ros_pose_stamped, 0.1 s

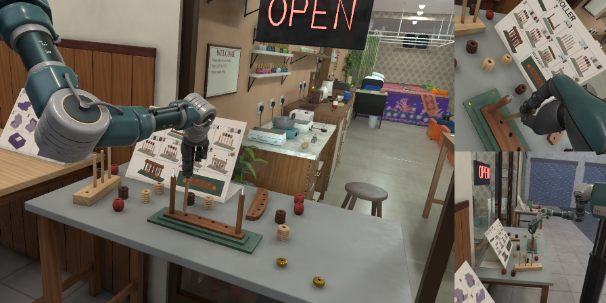R 103 -566 164, 0 -2 -100, 97 -26 1, 0, tips 15 37 124, 24 48 125, 6 55 125, -10 42 59, -22 40 53. Base. Camera -784 -303 504, 88 -38 -28, -37 -93 9
pose: {position: {x: 0.1029, y: -0.5659, z: 0.1638}, orientation: {x: 0.794, y: 0.608, z: -0.005, w: 0.009}}
gripper: {position: 0.0000}
thumb: {thumb_x: 0.0153, thumb_y: 0.0370, thumb_z: 0.1245}
index: {index_x: 0.0242, index_y: 0.0479, index_z: 0.1250}
middle: {middle_x: 0.0065, middle_y: 0.0548, middle_z: 0.1255}
ring: {ring_x: -0.0096, ring_y: 0.0417, ring_z: 0.0594}
little: {little_x: -0.0216, little_y: 0.0403, little_z: 0.0533}
base: {forward: 0.0000, left: 0.0000, turn_left: 0.000}

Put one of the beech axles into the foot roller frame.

pose: {position: {x: 0.1031, y: -0.5658, z: 0.1639}, orientation: {x: 0.794, y: 0.608, z: -0.005, w: 0.009}}
thumb: {thumb_x: 0.0159, thumb_y: 0.0439, thumb_z: 0.1225}
index: {index_x: 0.0239, index_y: 0.0471, index_z: 0.1250}
middle: {middle_x: 0.0055, middle_y: 0.0488, middle_z: 0.1225}
little: {little_x: -0.0215, little_y: 0.0404, little_z: 0.0531}
base: {forward: 0.0000, left: -0.0002, turn_left: 0.000}
